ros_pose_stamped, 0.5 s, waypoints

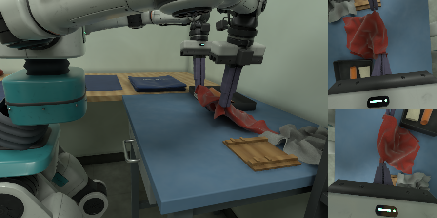R 518 -206 920, 1 20 -98, 100 -6 0, 2. L 527 -29 919, -1 -21 -98, -100 6 -1, 3. Base. Camera 163 -715 1087, 30 90 -31, 95 -31 3
right_pose: {position: {x: 0.5180, y: -0.2061, z: 0.9202}, orientation: {x: -0.723, y: -0.684, z: -0.073, w: 0.069}}
right_gripper: {position: 0.0018}
left_pose: {position: {x: 0.5270, y: -0.0290, z: 0.9190}, orientation: {x: 0.680, y: -0.725, z: 0.075, w: 0.076}}
left_gripper: {position: 0.0029}
base: {forward: 0.0000, left: 0.0000, turn_left: 0.000}

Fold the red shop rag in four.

right_pose: {position: {x: 0.4751, y: -0.1993, z: 0.9851}, orientation: {x: -0.722, y: -0.683, z: -0.077, w: 0.073}}
right_gripper: {position: 0.0043}
left_pose: {position: {x: 0.4873, y: 0.0055, z: 0.9839}, orientation: {x: 0.680, y: -0.725, z: 0.073, w: 0.078}}
left_gripper: {position: 0.0059}
